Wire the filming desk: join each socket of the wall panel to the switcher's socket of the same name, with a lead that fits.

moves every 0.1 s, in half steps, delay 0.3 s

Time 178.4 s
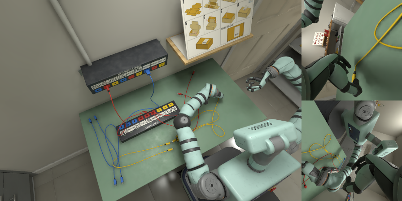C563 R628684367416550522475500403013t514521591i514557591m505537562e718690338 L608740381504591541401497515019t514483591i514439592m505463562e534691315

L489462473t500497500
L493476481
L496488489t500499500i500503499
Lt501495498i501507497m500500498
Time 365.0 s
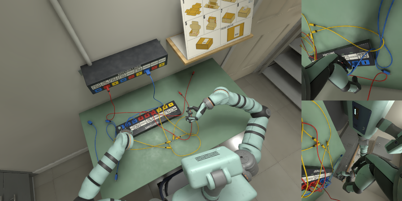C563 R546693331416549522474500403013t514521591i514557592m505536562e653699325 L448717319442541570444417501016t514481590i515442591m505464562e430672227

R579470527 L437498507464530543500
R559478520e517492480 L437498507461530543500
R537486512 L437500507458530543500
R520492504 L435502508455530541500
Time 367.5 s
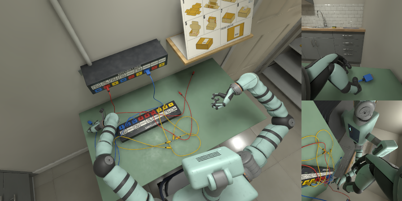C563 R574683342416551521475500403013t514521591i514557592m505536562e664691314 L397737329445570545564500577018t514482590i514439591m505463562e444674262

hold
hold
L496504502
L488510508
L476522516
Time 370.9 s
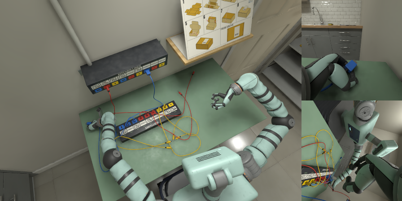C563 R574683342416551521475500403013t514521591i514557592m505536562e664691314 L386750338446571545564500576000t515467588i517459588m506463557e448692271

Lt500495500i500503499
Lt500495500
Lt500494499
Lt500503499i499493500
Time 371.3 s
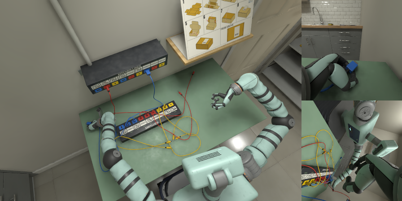C563 R574683342416550521475500403013t514521591i514557592m505537562e664691314 L386750338446571546564500576000t515468591i516458592m506463562e448692271

Lt500509499i499488500
Lt499514500i498483500
Lt498519500i498485499
Lt498517500i498487499
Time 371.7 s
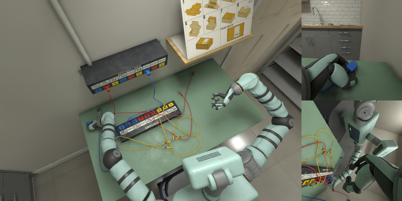C563 R574683342416550521475500403013t514521591i514557592m505536562e664691314 L386750338446571545564500576000t515467591i516455592m506463562e448692271

Lt498514499i499491499
Lt499508498i499497500
Lt499503499i500502500
Lt500489498i502512497m500500498
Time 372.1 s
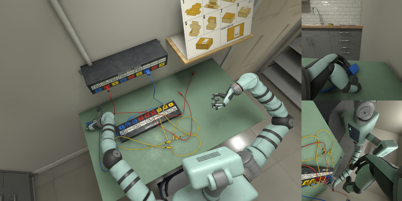C563 R574683342416550521475500403013t514521591i514557592m505536562e664691314 L386750337446571546564500576023t514486591i514438591m506463562e448692271

Lt501478494i504520492m500500497
Lt502472491i504522489
Lt499503501i498492503m500500502
Lt499513504i496484507
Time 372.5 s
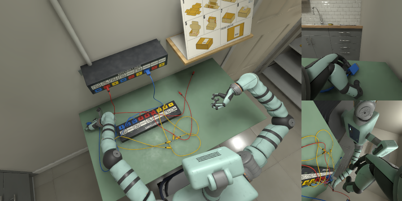C563 R574683342416550521475500403013t514521591i514557592m505536562e664691314 L386750338446571546564500576020t514485590i514442590m506463561e448692271

Lt499520506i496482508
L501492496t499514503
L504486495t499508501
L509474489t499500500
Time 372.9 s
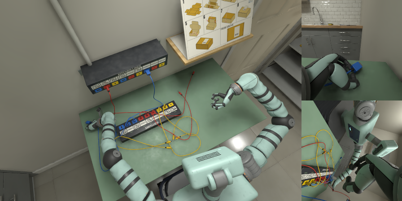C563 R574683342416550521475500403013t514521591i514557592m505536562e664691314 L386750338446571545564500576015t514480590i514442591m506463562e448692271

L517460483t500496499
L527454473t500495499
L537456466
L534464466
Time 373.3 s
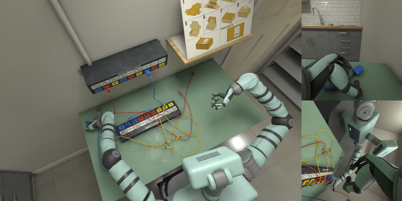C563 R574683342416551521475500403013t514521591i514557592m505536562e664691314 L388747336446571546565500576025t513488591i514437592m506463562e446686268

L526476475
L516486484
hold
hold
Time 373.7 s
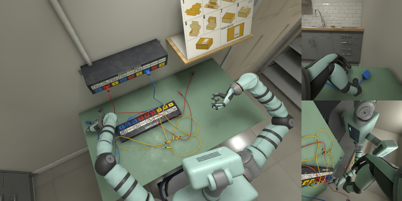C563 R574683342416550521475500403013t514521591i514557592m505536562e664691314 L395738330446570546565500576022t513484590i514437592m506463562e444675262

hold
hold
L502486494501498498500
L507474488504496493500
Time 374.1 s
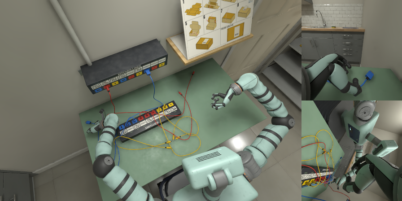C563 R574683342416551521475500403013t514521591i514557592m505536562e664691314 L396737329446571545564500576021t513484590i514437592m506463562e444674262

L519460471510488482500
L533444452516478472500
L548434436521470460500
L561434424524464450500
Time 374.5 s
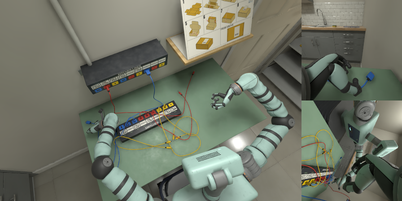C563 R574684342416551521475500403013t514521591i514557592m505536562e664691314 L399733326448573546561493579021t513484590i514437592m506463562e443670258

L568434419525462445500
L573436420526460444500
L576438422525460442500
L577440427522462440500
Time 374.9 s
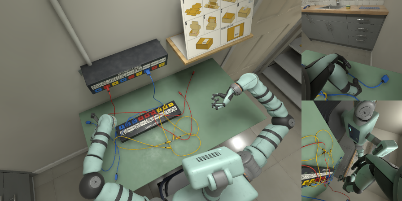C563 R574683342416550521475500403013t514521591i514557592m505536562e664691314 L412719311463579549531461587021t513484590i514437592m506463563e437661239

L578444432522462440500
L580446436520464439500
L577446442519466437500
L575448448517468436500
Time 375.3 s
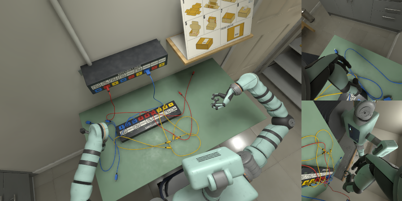C563 R574683342416550521475500403013t514521591i514557592m505536562e664691314 L430706296483581557484441579021t513484590i514437592m506463563e433662218

L570452460516470435500
L567454470515472432500
L558458484514476431500
L548460496511480431500e500530472
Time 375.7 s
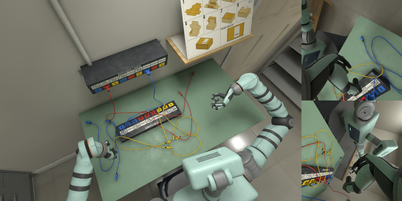C563 R574683342416550521475500403013t514521591i514557592m505536562e664691314 L448695285504575566440449561021t513484590i514437592m506463563e431668203

L535466508510484435500
L521472518509488442500
L511478517506492458500
L507486511505496473500
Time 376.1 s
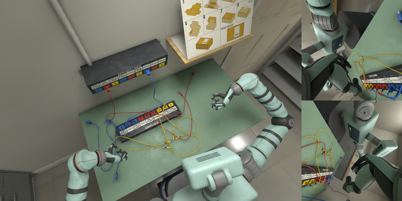C563 R574684342416551521475500403013t514521591i514557592m505536562e664692314 L459687285527560575413482546021t513484590i514437592m506463563e431675195

hold
hold
hold
hold
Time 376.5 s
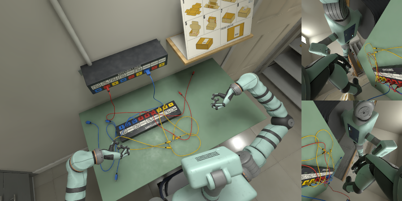C563 R574683342416551521475500403013t514521591i514557592m505536562e664692314 L461684288536550578409500542021t513484590i514437592m506463563e431675195

hold
L503498500
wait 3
B500503500
B500510500
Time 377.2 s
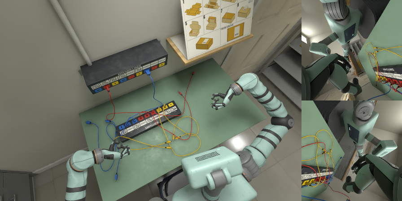C563 R574683342416551521475500403013t514521591i514557592m505537562e664692314 L461684288536550578409500542021t513484590i514437592m506463563e431675195

B500521500
B500532500
B500542500
B500551500
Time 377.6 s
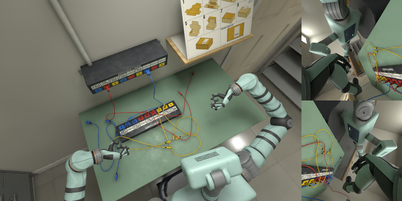C563 R571684341416550521475500403013t514521591i514557592m505536562e659692312 L458683287536551578409500542021t513484590i514437592m506463563e427675193

B501557499
B501561499
B500563500
B500564500
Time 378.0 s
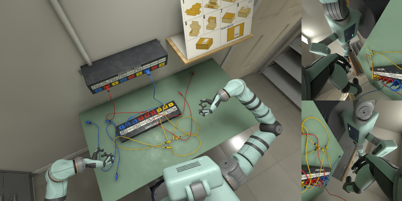C563 R550683331416550522475500403013t514521591i514557592m505536562e640692303 L437684277536550578409500542021t513484590i514437592m506463563e407675184

B500563500
B500559500
B500554500
L506496500500500500500 B501546500
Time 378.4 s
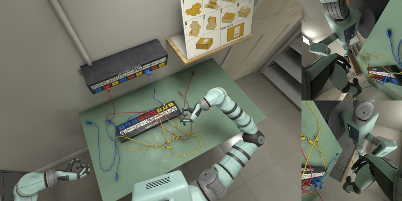C563 R524683319416551522475500403013t514521591i514557592m505537562e614692291 L411684265537550578409500542021t513484590i514437592m506463563e381675172

B501537500
B500527500
B500517500
hold
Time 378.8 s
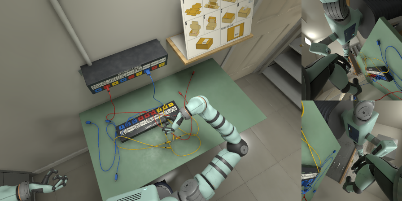C563 R504683310417551522475500403013t514521591i514557592m505537562e595692282 L391684256537550578409501542021t513484590i514437592m506463563e362675164

hold
Rt500499500 B500500500
R501500493503502503500t499496500i499504500
R490500484507504504500
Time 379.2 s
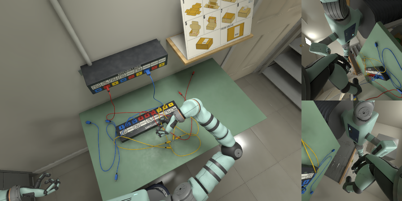C563 R501683308417551522475500403013t514521591i514557592m505536562e591692280 L388684255537550578409500542021t513484590i514437592m506463563e358675162

R484506476515506507500t500497500
R478514471521508512500
R465520470529506512500
R452524470536506507500
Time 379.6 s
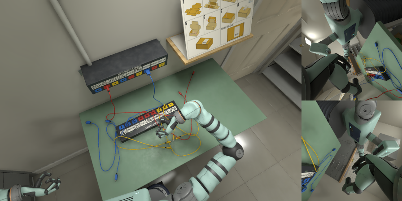C563 R499684306416546527472505404018t513518591i514561592m505536562e593694278 L388684254537550578409500542021t513484590i514437592m506463563e358675161

R444524476536502501500
R443520484531498497500
R451516490528496495500
R459512497525494492500
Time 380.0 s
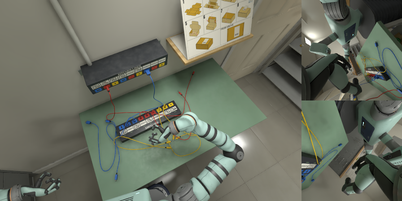C563 R489690301415533540468526409019t514518591i514561592m505536562e593695278 L388684255537550578409500542021t513484590i514437592m506463563e358675162

R462512502523492491500
R458514504525490489500
R447516507531486484500
R434518513538482480500
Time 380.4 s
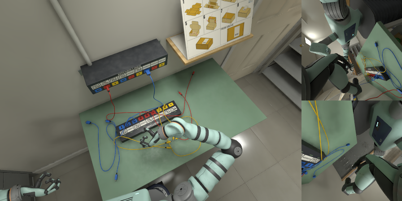C563 R478693300414529542474545415019t514518591i514561592m505536562e587690284 L388684255537550578409500542021t513484590i514437592m506463563e358675162

R423522517543476476500
R418524520550470474500
R417526524554466473500
R417526527556464471500
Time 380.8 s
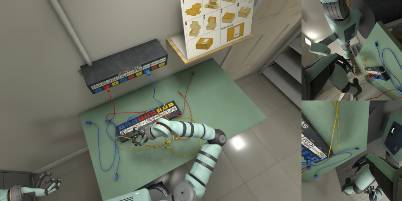C563 R464698303412530538494570429019t514518591i514561592m505536562e569692298 L388684255537550578409500542021t513484590i514437592m506463563e358675162

R422526531554462473500
R426524532554462473500
R430524533556462474500
R432524534555462475500
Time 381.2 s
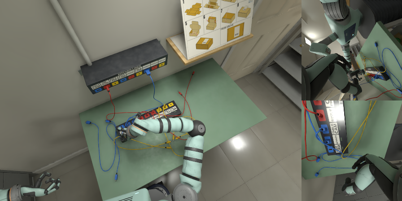C563 R444705309410535526526591466019t514518591i514561592m505537562e546686306 L388684255537550578409500542021t513484590i514437592m506463563e358675161

R435526537553460474500
R438526537553460474500
R441524536555460475500
R442524538555460475500
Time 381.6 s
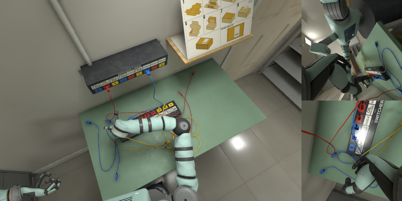C563 R428711316412545514547587516019t514518591i514561592m505537562e527680306 L388684254537550578409500542021t513484590i514437592m506463563e358675161

R445526537555462475500
R448526537555462475500
R449526538556462474500
R452528538556464474500
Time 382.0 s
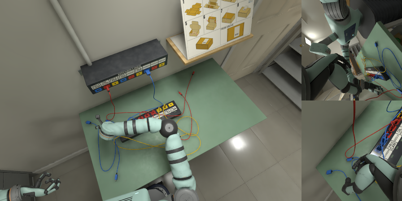C563 R413719325419558509548556568019t514518591i514561592m505536562e512677302 L388684254537550578409500542021t513484590i514437592m506463563e358675161

R455532535551468477500
R461540530545472480500
R469548524533480486500
R479550516519488493500
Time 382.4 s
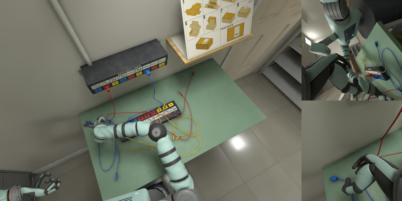C563 R403725332428568513534519592019t514518591i514561592m505537562e500680298 L388684254537550578409500542021t513484590i514437592m506463563e358675161

R489540509508494496500
R497526503
R503514500
hold
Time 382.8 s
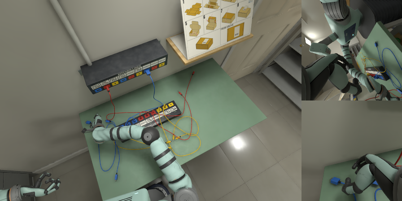C563 R397735336431571517524500597019t514518591i514561592m505536562e493687296 L388684255537550578409500542021t513484590i514437592m506463563e358675161

hold
R503496500
hold
R494502500
R486510501
R473520504500498500500
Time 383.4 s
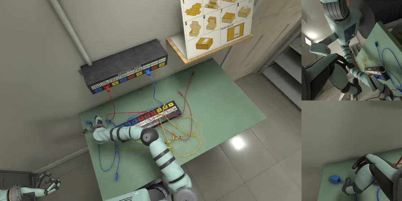C563 R397737336431571517524500597019t514518591i514561592m505536562e493688296 L388684254537550578409500542021t513484590i514437592m506463563e358675161

R465528507502496501500
R462530508502496501500
R465530507
R476526503
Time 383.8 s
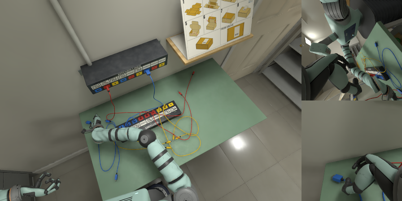C563 R392741337431571516523500597019t514518591i514561592m505537562e487694293 L388684254537550578409500542021t513484590i514437592m506463563e358675161

R489522501
R498514499
R503506497
R503500497
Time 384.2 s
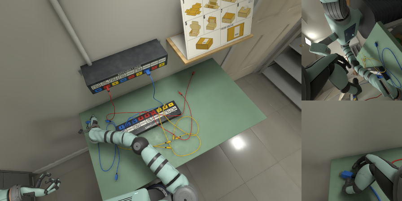C563 R384748339431571515522500598019t514518591i514561592m505536562e479702286 L388684254537550578409500542021t513484590i514437592m506463563e358675161

R504498498500498500500
hold
hold
hold
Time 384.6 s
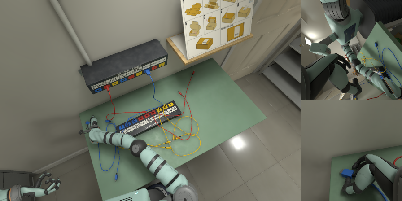C563 R384750339431571515522500598019t514518591i514561592m505536562e478704285 L388684255537550578409500542021t513484590i514437592m506463563e358675161

hold
hold
R507494498
hold
hold
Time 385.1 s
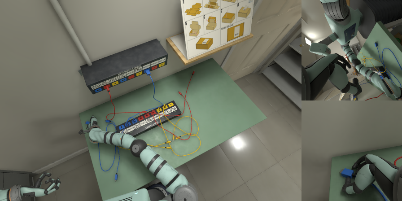C563 R384750339431571515521500598019t514518591i514561592m505536562e478704286 L388684254537550578409500542021t513484590i514437592m506463563e358675161

hold
hold
R501496496
R500496494
R500496494
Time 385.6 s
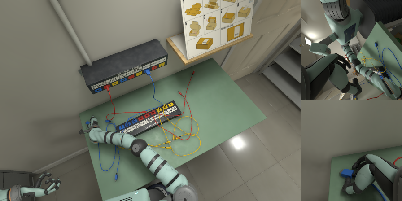C563 R384750339431571515521500598019t514518591i514561592m505537562e479703286 L388684255537550578409500542021t513484590i514437592m506463563e358675161

hold
hold
hold
Rt501505500i501495500
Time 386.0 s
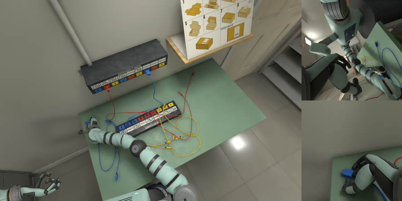C563 R383750338431571515521500598019t514518591i514561592m505537562e478704285 L388684254537550578409500542021t513484590i514437592m506463563e358675161

hold
Rt500505500i500495500
Rt499498500i500495500
Ri500495500
Ri501495500
